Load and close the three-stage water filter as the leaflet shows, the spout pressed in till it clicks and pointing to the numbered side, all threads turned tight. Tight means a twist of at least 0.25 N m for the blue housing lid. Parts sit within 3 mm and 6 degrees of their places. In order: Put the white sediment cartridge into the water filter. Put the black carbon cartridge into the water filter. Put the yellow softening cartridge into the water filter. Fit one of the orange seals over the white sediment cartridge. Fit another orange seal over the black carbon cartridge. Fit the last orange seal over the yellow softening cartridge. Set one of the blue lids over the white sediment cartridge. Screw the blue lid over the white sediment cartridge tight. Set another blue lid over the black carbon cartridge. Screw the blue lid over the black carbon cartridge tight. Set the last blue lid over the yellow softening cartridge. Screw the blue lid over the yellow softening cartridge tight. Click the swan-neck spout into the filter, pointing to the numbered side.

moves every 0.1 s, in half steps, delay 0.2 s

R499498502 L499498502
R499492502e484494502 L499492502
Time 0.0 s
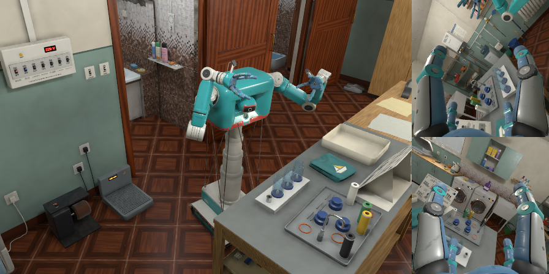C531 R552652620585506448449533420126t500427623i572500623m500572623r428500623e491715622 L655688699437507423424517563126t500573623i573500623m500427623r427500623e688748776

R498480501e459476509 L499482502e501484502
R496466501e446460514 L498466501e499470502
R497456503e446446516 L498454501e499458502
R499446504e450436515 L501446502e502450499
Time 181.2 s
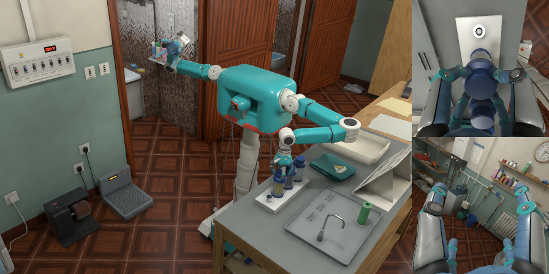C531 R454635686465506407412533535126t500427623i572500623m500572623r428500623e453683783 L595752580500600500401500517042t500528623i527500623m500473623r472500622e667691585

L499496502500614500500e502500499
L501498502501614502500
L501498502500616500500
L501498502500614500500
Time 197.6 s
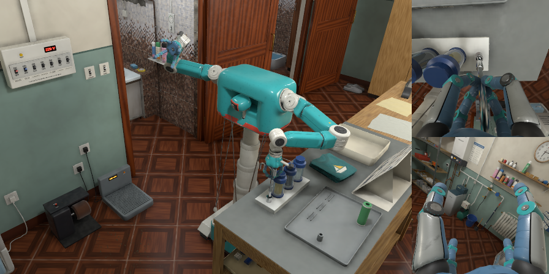C531 R454635686465506407412533535126t500427623i572500623m500572623r428500623e453683783 L581745565500600500496500400004t500511620i508500619m500493619r491500619e652697576

Lt500481486i476502481m499522483r525502480
Li476502481m499522483r525502480
Li476503481m499522483r525502480
Li476503481m499522483r525503480
Li476503481r525503480
L503504503i476503481r525503480
L503510505i476503481m499522483r525503479
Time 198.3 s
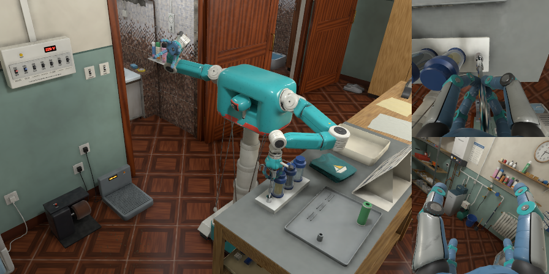C531 R454635686465506407412533535126t500427623i572500623m500572623r428500623e453683783 L581746566500600500496500400004t500511620i508500619m500493619r491500619e652698576

L503512505i476503481r525503479
L503514505i476503481m499522484r525503480
L503516505i476503481m499522484r525503480
L503516503i476503481m499522483r525503480
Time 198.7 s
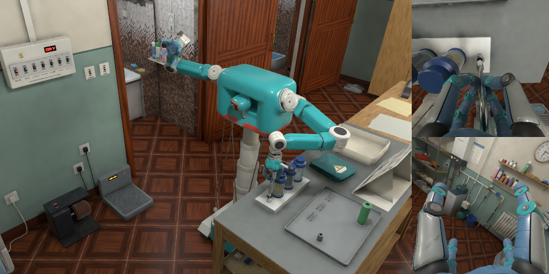C531 R454635686465506407412533535126t500427623i572500623m500572623r428500623e453683783 L581749566500600500496500400004t500511620i508500619m500493619r491500619e653698577

L501512502i476503481m499522483r525503480
L500510500i476503481m499522483r525503480
L502512499i476503481m499522483r525503480
L502514501i476503481m499522483r525503479
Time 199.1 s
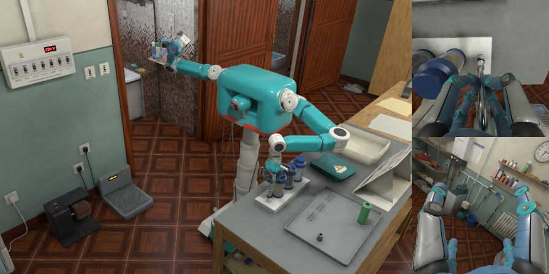C531 R454635687465506407412533535126t500427623i572500623m500572623r428500623e453683783 L581752567499600499496499400004t500510620i508500619m500493619r491500619e653700577

Li476503482m499522484r525503480
Li476503481m499522484r525503480
Li476503481m499521484r525503481
Li476503481m499521484r525503481
L502512501i476503481m499521484r525503481
L502518501i476503481m499521484r525503480
L502522501i476503481m499521484r525503480
L502522501t500482488m500524481r525500481
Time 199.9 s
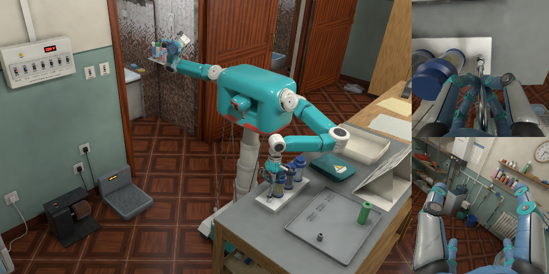C531 R454635687465506407412533535126t500427623i572500623m500572623r428500623e453683783 L581753567499600499496499400004t500510620i508500619m500493619r492500619e653700577

hold
hold
L502514499
L502506499
L502500499
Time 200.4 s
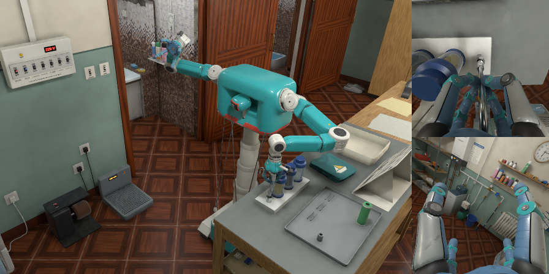C531 R454635687465506407412533535126t500427623i572500623m500572623r428500623e453683783 L581753567499600499496499400003t500511620i508500619m500494618r492500619e653700577

L502494499
L502492499
L502490499
L500488500
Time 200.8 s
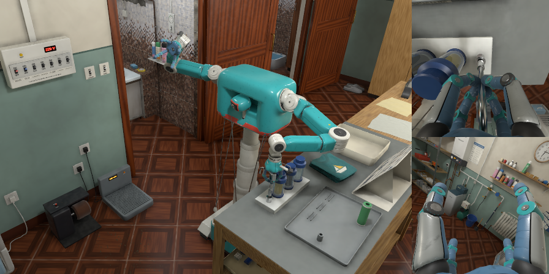C531 R454635686465506407412533535126t500427623i572500623m500572623r428500623e453683783 L582752567500600500496500400004t500511620i508500619m500494619r491500619e653700577

Li475500479m500524479r525500479
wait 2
L500496500t500490494i486500491m500514491r514500491
L500500500t500500499i499500500m500501500r501500500
L500498500t500502500i501500500m500499500r499500500
L500494500t500502500i502500500m500498500r498500500
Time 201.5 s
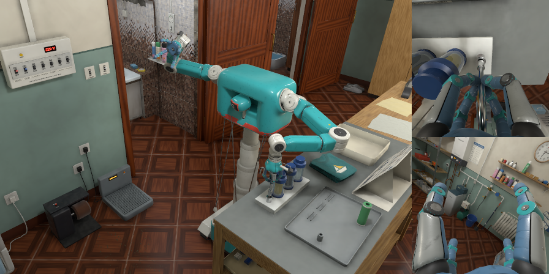C531 R454635686465506407412533535126t500427623i572500623m500572623r428500623e453683783 L582752567500600500496500400004t500511620i508500619m500493619r491500619e653700577

L500480500t500503500i503500499m500497499r497500499
L502462499t500509501i510500501m500489501r490500501
L502444499t500516502i519500502m500478502r482500503
L502430501t500514502i517500503m500479503r483500503
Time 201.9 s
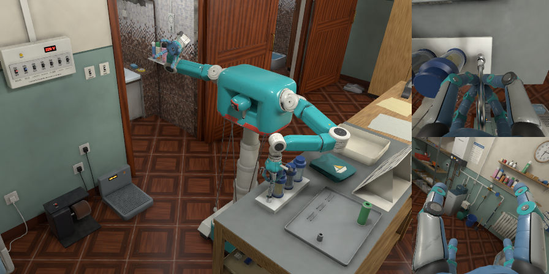C531 R454635686465506407412533535126t500427623i572500623m500572623r428500623e453683784 L581751567500600500496500400010t500513620i511500620m500490620r489500620e653699577

L503416503m500487502r488500502
L505412511t500504501m500495501
L517424533i503500501
L529442554i502500500r498500500e524466512
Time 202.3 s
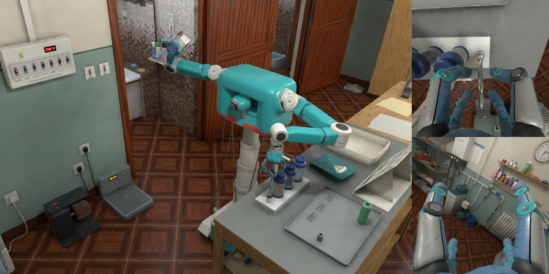C531 R454635686465506407412533535126t500427623i572500623m500572623r428500623e453683783 L582736567500600500496500400046t500529623i529500623m500470622r472500623e653692576

L534462567t500501500e532464518
L535480569
L528488559
L522490544
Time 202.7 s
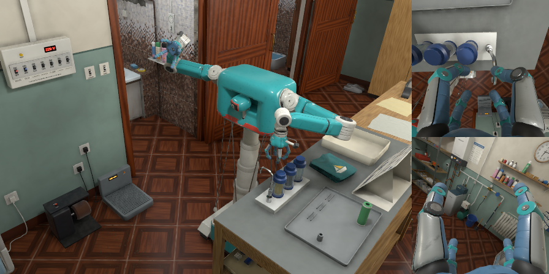C531 R454635686465506407412533535126t500427623i572500623m500572623r428500623e453683783 L586724575499600499496499400049t500531623i531500623m500469623r469500623e658684579

L512494524
hold
hold
hold
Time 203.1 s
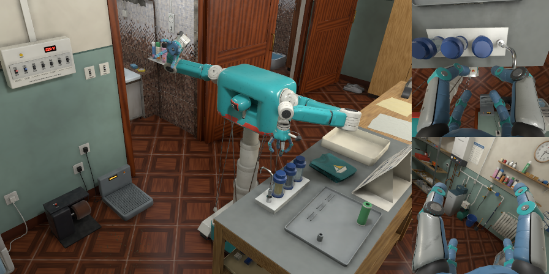C531 R454635686465506407412533535126t500427623i572500623m500572623r428500623e453683783 L591721587500600499496499400050t500532623i532500623m500469623r468500623e663676583

hold
hold
hold
hold
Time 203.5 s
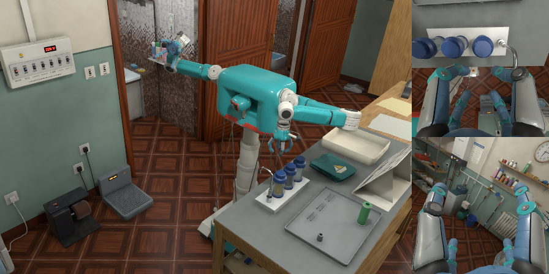C531 R454635686465506407412533535126t500427623i572500623m500572623r428500623e453683783 L591721587500600500496500400050t500532623i532500623m500469623r468500623e663676583

hold
hold
hold
hold
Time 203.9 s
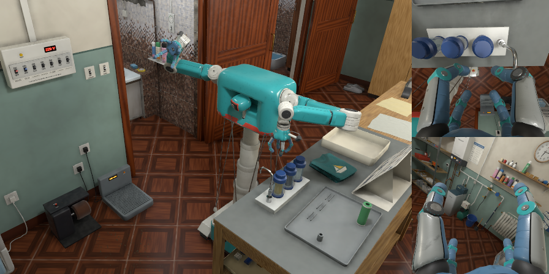C531 R454635686465506407412533535126t500427623i572500623m500572623r428500623e453683784 L591721587500600500496500400050t500532623i532500623m500469623r468500623e663677583

hold
hold
hold
hold
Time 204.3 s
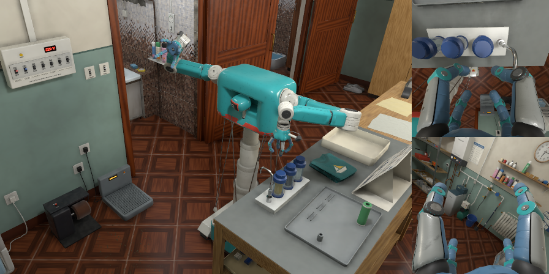C531 R454635686465506407412533535126t500427623i572500623m500572623r428500623e453683784 L591721587500600500496500400050t500532623i532500623m500469623r468500623e663677583

done
